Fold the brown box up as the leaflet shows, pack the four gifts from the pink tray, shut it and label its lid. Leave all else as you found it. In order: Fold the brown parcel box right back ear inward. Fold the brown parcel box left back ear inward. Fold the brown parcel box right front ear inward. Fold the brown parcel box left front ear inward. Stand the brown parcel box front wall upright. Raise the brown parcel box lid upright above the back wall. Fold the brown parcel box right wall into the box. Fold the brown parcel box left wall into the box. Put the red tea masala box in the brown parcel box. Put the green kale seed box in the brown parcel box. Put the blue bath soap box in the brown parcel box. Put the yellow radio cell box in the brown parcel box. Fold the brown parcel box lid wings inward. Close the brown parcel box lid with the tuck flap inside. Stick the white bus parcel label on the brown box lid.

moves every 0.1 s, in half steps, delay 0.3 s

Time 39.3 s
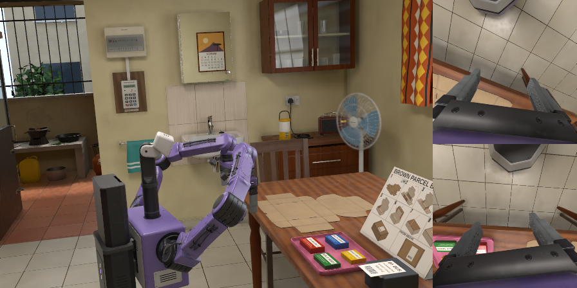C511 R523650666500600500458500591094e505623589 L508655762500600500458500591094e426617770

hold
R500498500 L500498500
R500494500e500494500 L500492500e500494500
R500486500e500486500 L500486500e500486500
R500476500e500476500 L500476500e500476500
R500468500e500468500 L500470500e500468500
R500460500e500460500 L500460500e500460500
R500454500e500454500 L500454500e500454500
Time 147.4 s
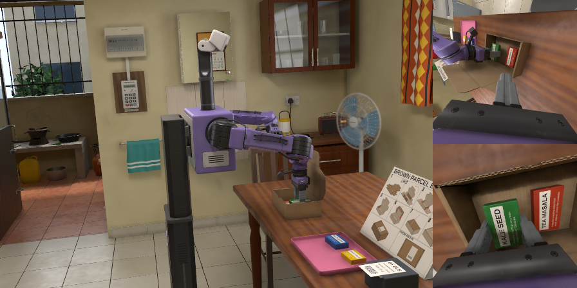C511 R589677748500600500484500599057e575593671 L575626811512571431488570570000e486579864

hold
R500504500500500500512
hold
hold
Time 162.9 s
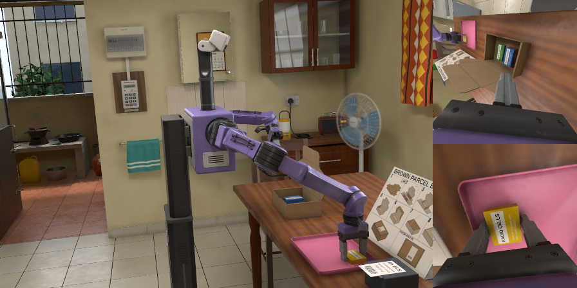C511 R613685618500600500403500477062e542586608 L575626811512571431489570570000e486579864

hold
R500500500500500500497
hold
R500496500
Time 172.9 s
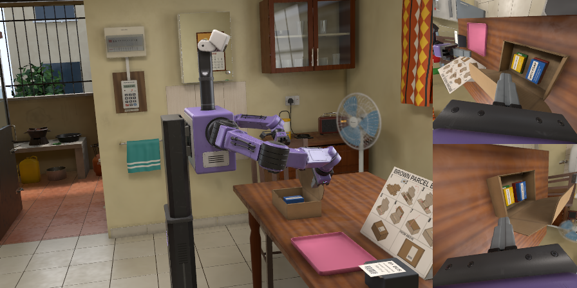C511 R598642705489571570489429570000e544585609 L577627777511571430489571570000e502585860

R548502521 L522540612
R548500521500500500500 L542552599
R548500521 L565560583
R548500521 L583558567e572538483
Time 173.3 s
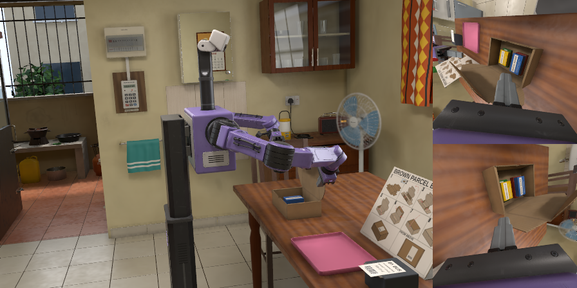C511 R605642709489571570489429570000e549587613 L575630798511571430489571570000e490581863

R532502515 L601542536
L606524506
L580508491
L542500489
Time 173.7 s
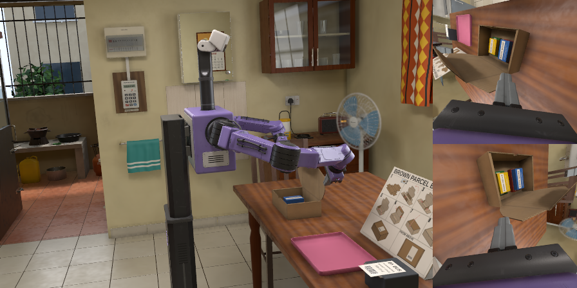C511 R613642712489571570489429570000e556589619 L586640813511570430489571569000e496585862

hold
R498498500
hold
hold
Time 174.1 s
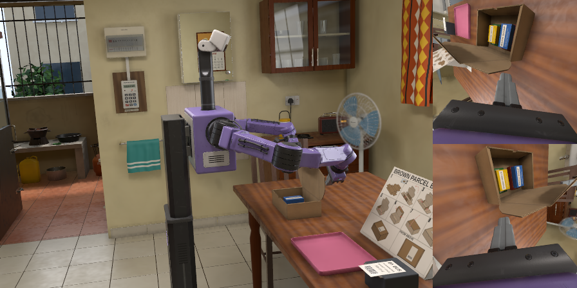C511 R614642713489571570489429570000e557589621 L598642812510571430489571570000e510589857

hold
R502500498 L502500500
hold
hold
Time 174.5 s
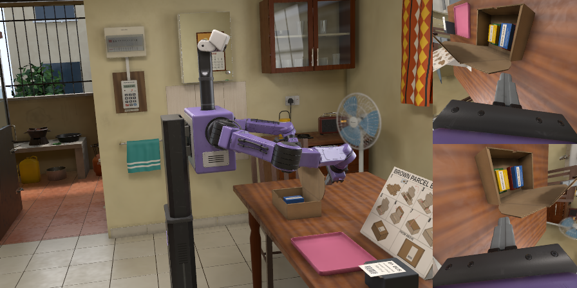C511 R614642713489571570489429570000e557589621 L598642812511571430489571570000e510589857

hold
hold
R496500512 L500498484
R490500524 L502498472
R489500530 L501498466
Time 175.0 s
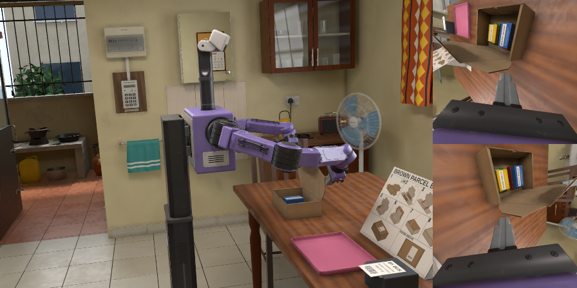C511 R615642713489571570489429570000e557589621 L599642812511571430489571570000e510589857

R492500524 L502500474
R490500514 L496500482
R486500506 L488500490
R476500502 L478500490
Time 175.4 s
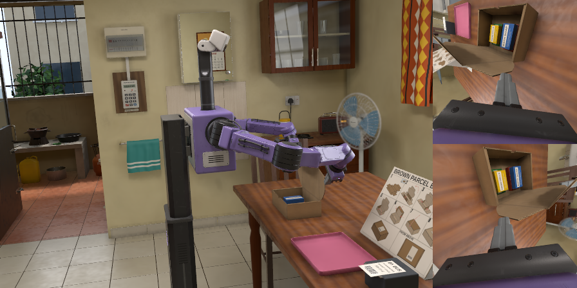C511 R613642716489571570489429570000e558589622 L599642809511571430489571570000e511589857

R468500503 L470500487
R460500507 L466500483
R454500511e484504484 L462500477
R450500519 L459500469
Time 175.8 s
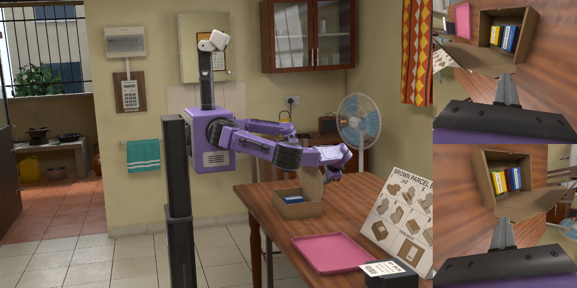C511 R612642717489571570489429570000e558589621 L597642807511571430489570570000e509588857

R446500527 L457500457
R449500535 L461502449
R453502541 L467502445
R461502547 L479502444e496508500
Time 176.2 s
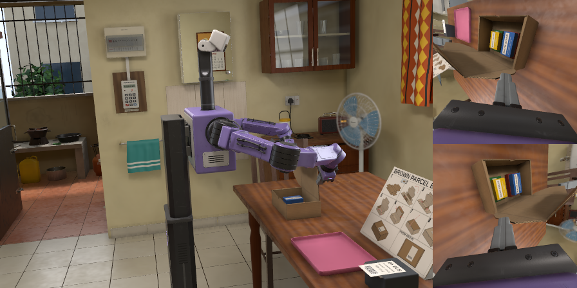C511 R605642718489571569489430570000e555589618 L591642804511571431489570570000e504587859

R471502551 L487502444
R481502544 L495502452
R489500532 L499500466
R498500502 L500500498
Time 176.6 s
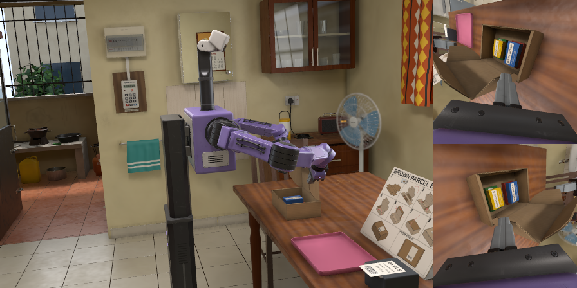C511 R596642724489571570489430570000e555589618 L585642795511571431489570570000e501587860

R505500468 L495500532
R513500426 L489500572
R516498404500502506500e453492455 L486498596498498506500
R517496420499514534500e474494474 L491496580491486534500
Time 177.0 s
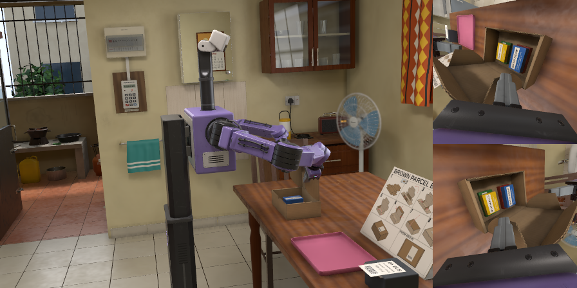C511 R594642730489571570489429570000e557589621 L584642789511571430489571570000e503588860

R515494458497528568500e508502508 L501492546483472566500
R516492490496538594500e533508531 L512492514476462590500
R520490502496542604500 L518492508474458600500
R518488502496542606500 L520488506474458600500e568516473
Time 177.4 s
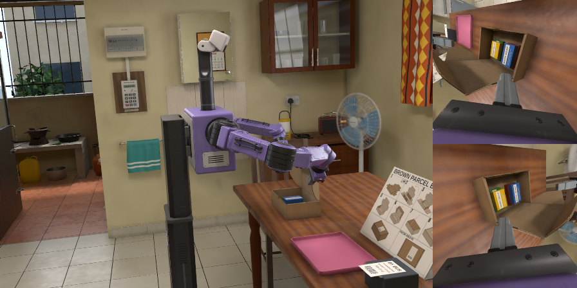C511 R596642716487570570494429570000e551588614 L582642803509570429484571569000e498586861

R516484500496542604540 L516484504474458600540e564520471
R516482500496542602540 L516482504474458600540
R522480502496542602540 L520484504474458600540
R524484504496542604540e514518524 L524484506474456600540
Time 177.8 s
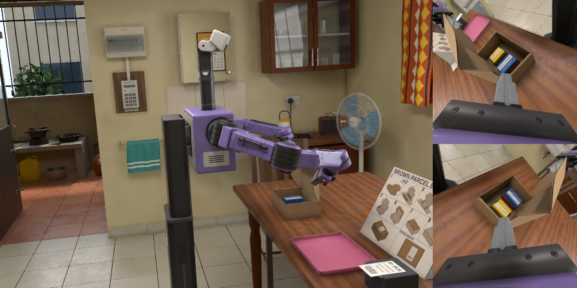C511 R599640715466558574550444566000e556589620 L585640805490558419432556548000e509587858

R526484504496542604540e508524518 L526484506474456600540
R526484502496542604516 L526484506472456601525
R528482502496542602500 L526482506472458599500
R530484501496542602500 L528484508472458599500
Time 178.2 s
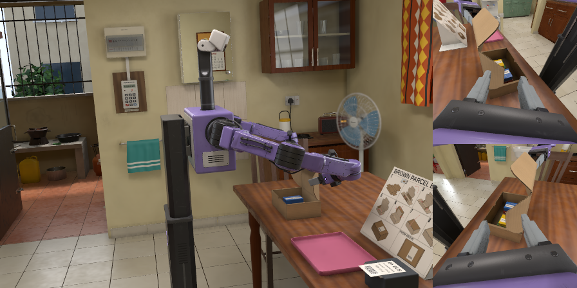C511 R603637715457535583586490549078e560591625 L588637806484535408403509521069e518590853

R532486501494542602500 L530484509474458598500e486512506
R534488499494542604500 L532488511474458600500
R532488503496540598500 L532488507474460594500
R518488522497528568500 L526488484481470566500
